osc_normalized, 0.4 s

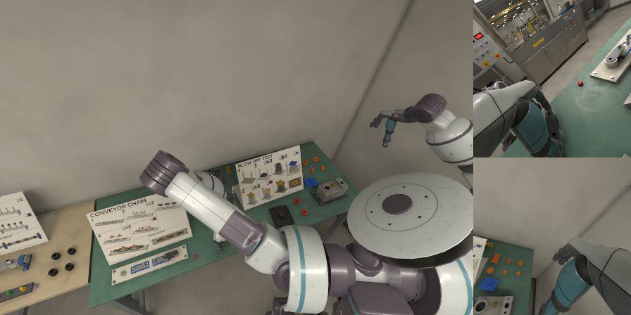R 668 -275 1340, 0 0 -100, 100 0 0, 119, tips 21 -14 152, 30 130 154, 6 130 155. L 285 473 878, 0 1 -100, 100 8 0, 48, tips 21 -11 153, 21 -104 154, 8 -54 81. Base. Camera -167 371 2012, 68 3 -73, 6 -100 1

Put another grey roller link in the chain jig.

[0.000, 0.000, 0.000, 0.000, 0.000, 0.000, -1.00, 0.000, 0.000, 0.000, 0.000, 0.000, 0.000, 0.000, 0.000, 0.000, -0.072, 0.221, 0.302, -0.005, -0.003, -0.288, 0.43, 0.000, 0.013, 0.006, -0.001, -0.007, 0.006, 0.000, -0.014, -0.014, 0.000, 0.000, 0.000]
